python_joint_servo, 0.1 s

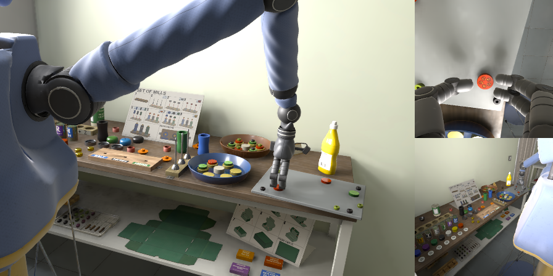R joints 9 123 -48 110 -44 19 -65, 377 -829 33, 0 1 -100, -97 24 0, 40, tips 0 -32 159, 15 31 160, -15 30 160. Torso joints 548. Base. Camera -792 -680 577, 94 10 -32, 12 -99 5
arm.servo_j([0.151, 2.153, -0.845, 1.926, -0.774, 0.334, -1.132])
arm.gripper.move(0.040)
arm.move_thumb(0.000, -0.032, 0.159)
arm.move_index(0.015, 0.031, 0.160)
arm.move_middle(-0.015, 0.030, 0.160)
torso.move(0.548)
base.move(0.000, 0.000, 0.000)

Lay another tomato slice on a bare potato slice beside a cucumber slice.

arm.servo_j([0.144, 2.133, -0.851, 1.926, -0.766, 0.310, -1.129])
arm.gripper.move(0.039)
